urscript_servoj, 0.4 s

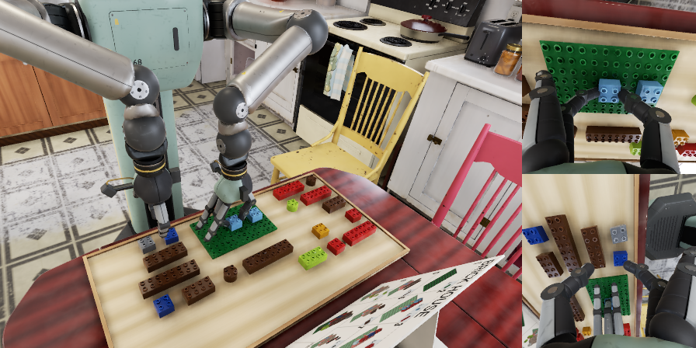R joints 117 27 -127 111 -60 14 -6, 493 -147 862, 0 -1 -100, -100 6 0, 43, tips 0 -32 145, 23 102 130, 0 30 147, -23 102 130. L joints 99 12 -114 93 -68 7 82, 514 36 802, 1 1 -100, -1 100 1, 25, tips 0 22 144, 23 -87 142, 0 -20 146, -23 -87 142. Torso joints 660. Base. Camera 1050 -279 1411, -65 47 -60, 55 83 7
servoj([2.0358, 0.4653, -2.2082, 1.9356, -1.0491, 0.2411, -0.1095]) # right
rq_move(167) # right
set_thumb([0.000, -0.032, 0.145]) # right
set_index([0.023, 0.102, 0.130]) # right
set_middle([0.000, 0.030, 0.147]) # right
set_ring([-0.023, 0.102, 0.130]) # right
servoj([1.7241, 0.2104, -1.9833, 1.6285, -1.1948, 0.1149, 1.4254]) # left
rq_move(205) # left
set_thumb([0.000, 0.022, 0.144]) # left
set_index([0.023, -0.087, 0.142]) # left
set_middle([0.000, -0.020, 0.146]) # left
set_ring([-0.023, -0.087, 0.142]) # left
set_torso([0.660])
set_base([0.000, 0.000, 0.0000])

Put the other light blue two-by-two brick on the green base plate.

servoj([2.0344, 0.4635, -2.2090, 1.9303, -1.0488, 0.2435, -0.1126]) # right
set_index([0.023, 0.103, 0.129]) # right
set_middle([0.000, 0.029, 0.147]) # right
set_ring([-0.023, 0.103, 0.129]) # right
servoj([1.7007, 0.2049, -1.9950, 1.6101, -1.1803, 0.0993, 1.4143]) # left
rq_move(235) # left
set_thumb([0.000, -0.002, 0.134]) # left
set_index([0.023, -0.091, 0.139]) # left
set_middle([0.000, 0.014, 0.128]) # left
set_ring([-0.023, -0.091, 0.139]) # left
set_base([0.000, 0.000, 0.0003])
